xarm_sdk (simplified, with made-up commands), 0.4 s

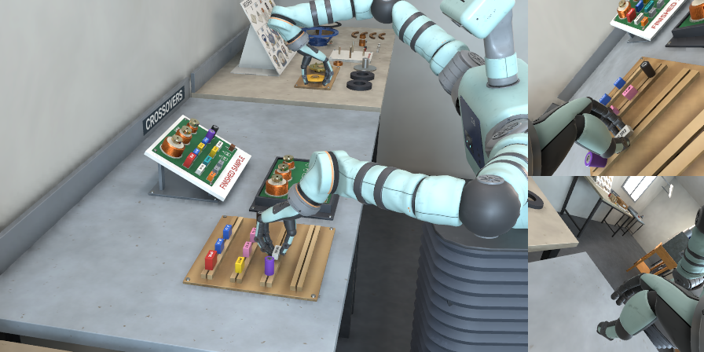R 472 -469 994, 0 0 -100, -100 0 0, 39, tips 12 13 105, 18 65 105, 3 65 105. L 562 307 885, 0 1 -100, -98 18 0, 10, tips 13 -26 104, 20 -48 105, 5 -48 105. Base. Camera 540 1414 1538, 4 -91 -41, -100 -5 1
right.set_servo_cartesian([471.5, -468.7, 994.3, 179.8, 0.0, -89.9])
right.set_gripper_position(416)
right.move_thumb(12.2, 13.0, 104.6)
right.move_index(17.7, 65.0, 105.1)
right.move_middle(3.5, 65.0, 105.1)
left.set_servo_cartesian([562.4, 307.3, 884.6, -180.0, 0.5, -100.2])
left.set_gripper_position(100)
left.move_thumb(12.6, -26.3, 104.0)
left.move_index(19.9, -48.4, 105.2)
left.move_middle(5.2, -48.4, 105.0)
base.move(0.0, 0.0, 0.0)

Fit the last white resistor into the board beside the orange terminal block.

right.set_servo_cartesian([471.1, -468.7, 994.6, 179.8, 0.1, -89.9])
right.move_thumb(12.4, 13.1, 104.6)
right.move_index(17.7, 65.0, 105.0)
right.move_middle(3.0, 65.5, 105.1)
left.set_servo_cartesian([548.9, 260.6, 924.8, -179.9, 0.5, -100.2])
left.set_gripper_position(0)
left.move_thumb(13.6, -37.7, 101.3)
left.move_index(19.5, -44.0, 103.9)
left.move_middle(5.1, -43.2, 103.3)
base.move(0.0, -0.1, 0.0)
